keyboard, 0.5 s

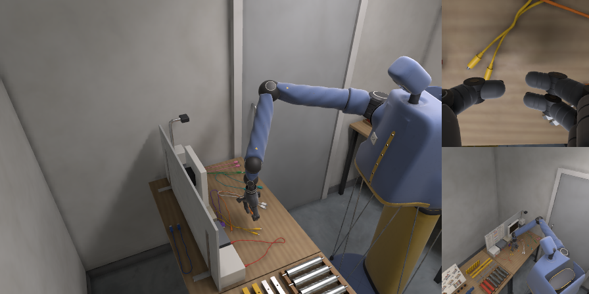R 136 1316 1265, 5 100 2, -30 0 95, 24, tips 0 -24 158, 15 22 160, -15 22 160. Base. Camera 1389, -2 56 83, 100 3 0

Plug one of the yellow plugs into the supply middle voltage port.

> d19 f1 s39 e16 j1 x4 thumb 0 2 0 index 0 -1 0 middle 0 -1 0
